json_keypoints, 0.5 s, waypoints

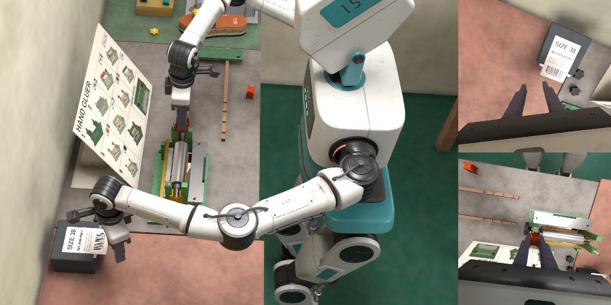R 468 -69 191, 0 0 -100, 3 100 0, 22. L 618 301 116, 0 -1 -100, 46 -89 0, 43. Base. Camera 407 1136 1616, -4 -61 -79, -100 -1 5
{"right": {"points": [468.3, -68.7, 311.0, 467.7, -89.9, 191.0, 469.0, -47.8, 191.0]}, "left": {"points": [618.5, 301.5, 235.7, 632.4, 272.7, 115.7, 603.5, 328.9, 115.6]}, "base": [0.0, 0.0, 0.000]}

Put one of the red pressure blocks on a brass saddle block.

{"right": {"points": [469.2, -68.6, 300.6, 468.9, -78.6, 180.6, 469.6, -58.6, 180.6]}, "left": {"points": [618.2, 301.5, 235.8, 632.2, 272.7, 115.9, 603.2, 329.0, 115.7]}, "base": [0.0, 0.1, 0.000]}
